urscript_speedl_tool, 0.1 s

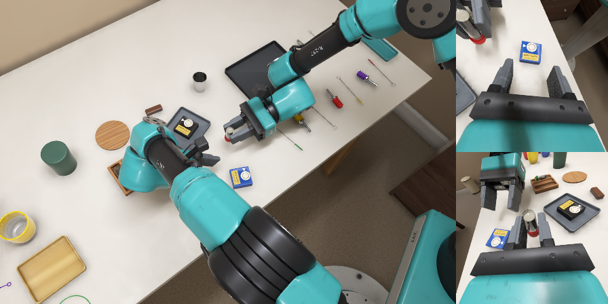R 53 802 450, -87 17 -47, -48 0 88, 23. L 13 812 340, 83 53 17, 21 -1 -98, 63. Camera 872, 5 90 44, 100 -5 0

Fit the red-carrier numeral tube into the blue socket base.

speedl(in_tool([-0.011, -0.077, 0.015, 0.00, 0.00, 0.00]), a=5) # right
rq_move(255) # right
speedl(in_tool([0.000, 0.000, 0.000, 0.00, 0.00, 0.00]), a=5) # left
rq_move(85) # left
